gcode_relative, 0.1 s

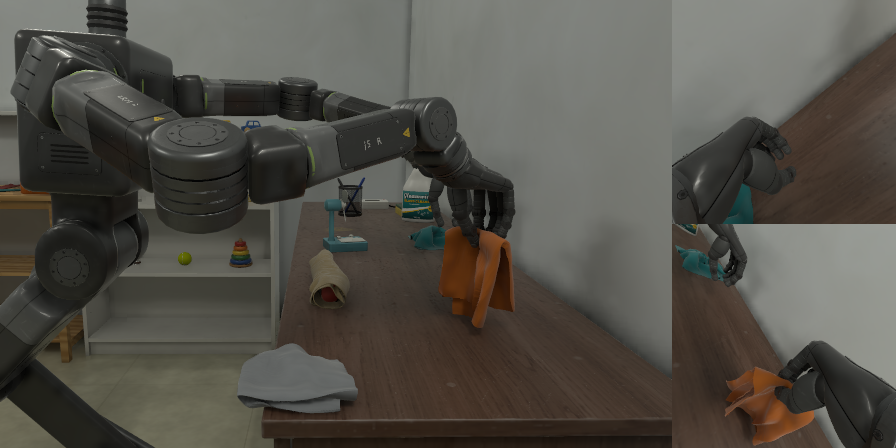R 622 -188 938, 19 10 -98, 80 56 22, 0, tips 14 38 123, 21 52 126, 4 52 125, -12 47 122, -27 49 109. L 657 138 904, -1 -5 -100, -99 10 0, 18, tips 15 -30 124, 21 -64 125, 4 -64 125, -12 -64 121, -28 -65 109. Base. Camera 374 -993 1108, 4 98 -18, 100 -3 1

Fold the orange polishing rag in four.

T1 G91 G1 X0.0 Y-4.5 Z-0.1 A0.4 B-0.6 C-2.8 S0.0
